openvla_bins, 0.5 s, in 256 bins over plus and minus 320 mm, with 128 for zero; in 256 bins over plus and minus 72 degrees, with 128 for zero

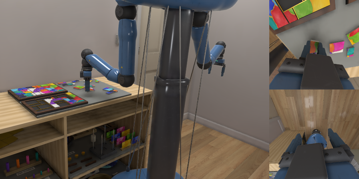R 656 -129 1865, -6 95 30, 80 23 -56, 94. L -310 -7 1513, -6 95 31, -22 -31 92, 28. Base. Camera 532, 6 -95 -30

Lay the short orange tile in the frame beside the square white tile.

128 128 128 128 128 128 255 81 133 105 124 192 148 59 128 128 128
